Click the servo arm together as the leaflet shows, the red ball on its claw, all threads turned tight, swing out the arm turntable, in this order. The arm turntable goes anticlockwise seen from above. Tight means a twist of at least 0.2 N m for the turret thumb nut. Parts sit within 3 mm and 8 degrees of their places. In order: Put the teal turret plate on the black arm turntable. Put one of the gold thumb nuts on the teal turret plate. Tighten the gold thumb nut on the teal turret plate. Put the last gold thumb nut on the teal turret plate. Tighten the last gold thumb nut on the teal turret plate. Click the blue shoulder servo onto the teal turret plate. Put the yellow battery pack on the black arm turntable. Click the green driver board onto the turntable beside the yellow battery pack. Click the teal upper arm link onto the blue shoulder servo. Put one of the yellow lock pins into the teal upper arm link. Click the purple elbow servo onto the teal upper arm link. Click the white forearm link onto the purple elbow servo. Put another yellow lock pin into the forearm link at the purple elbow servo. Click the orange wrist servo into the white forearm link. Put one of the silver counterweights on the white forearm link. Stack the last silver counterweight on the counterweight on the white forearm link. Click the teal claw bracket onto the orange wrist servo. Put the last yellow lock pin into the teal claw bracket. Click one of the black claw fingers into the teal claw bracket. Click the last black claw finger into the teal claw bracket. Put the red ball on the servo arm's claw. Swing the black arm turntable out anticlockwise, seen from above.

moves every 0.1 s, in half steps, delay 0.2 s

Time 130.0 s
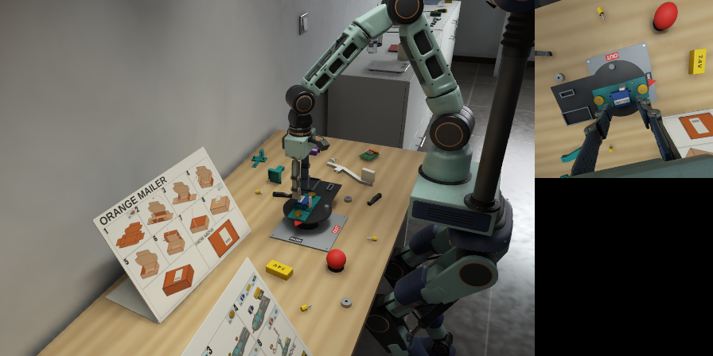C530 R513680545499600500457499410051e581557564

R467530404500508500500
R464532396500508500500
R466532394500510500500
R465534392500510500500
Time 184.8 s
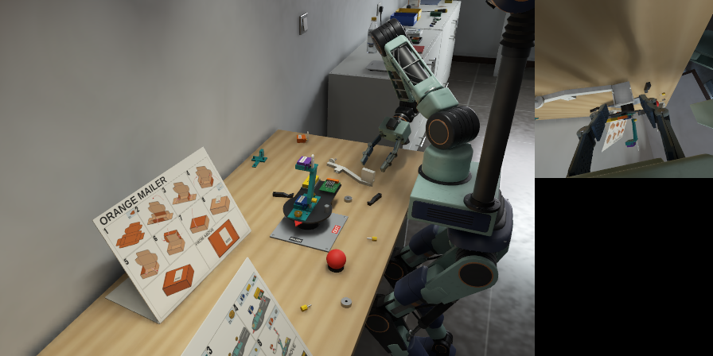C530 R583697611443552436575501434068e588589617

hold
hold
hold
R490510489
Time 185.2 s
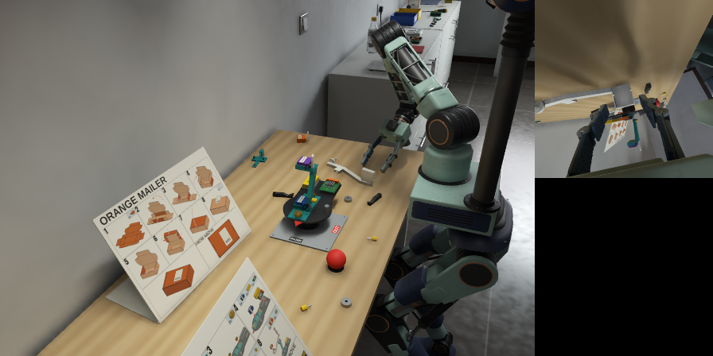C530 R583698611442551437574500433068e588591618

R481520478
R476524475
R479520479e482512498
R484514484
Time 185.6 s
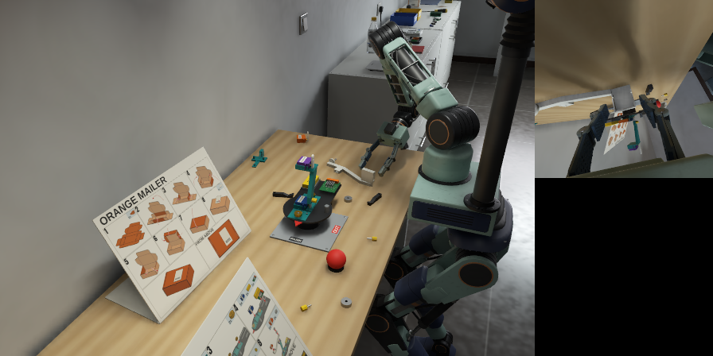C530 R580701608442551437574500433068e587592618

R490510489500500500500
R495504495
hold
hold
